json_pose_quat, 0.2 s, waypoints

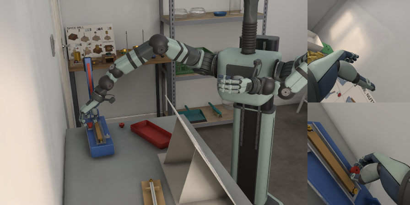R 569 -543 81, 0 0 -100, 84 -55 0, 18, tips 14 23 104, 20 54 105, 4 54 105, -9 34 52. L 485 49 356, 37 -91 17, -92 -39 -10, 81, tips 13 10 103, 18 -89 104, 3 -89 105, -11 -90 102. Base. Camera 1606 509 755, -77 -52 -37, -54 84 -4
{"right": {"position": [0.569, -0.543, 0.081], "rotation": [0.002, 0.880, 0.476, -0.001], "gripper": 0.018, "thumb": [0.014, 0.023, 0.104], "index": [0.020, 0.054, 0.105], "middle": [0.004, 0.054, 0.105], "ring": [-0.009, 0.034, 0.052]}, "left": {"position": [0.485, 0.049, 0.356], "rotation": [0.395, 0.514, -0.386, 0.656], "gripper": 0.081, "thumb": [0.013, 0.010, 0.103], "index": [0.018, -0.089, 0.104], "middle": [0.003, -0.089, 0.105], "ring": [-0.011, -0.090, 0.102]}, "base": [0.000, 0.000, 0.000]}

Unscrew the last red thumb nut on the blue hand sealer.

{"right": {"position": [0.571, -0.543, 0.081], "rotation": [-0.003, 0.765, 0.644, -0.001], "gripper": 0.003, "thumb": [0.014, 0.044, 0.097], "index": [0.018, 0.044, 0.102], "middle": [0.005, 0.043, 0.101], "ring": [-0.009, 0.034, 0.051]}}
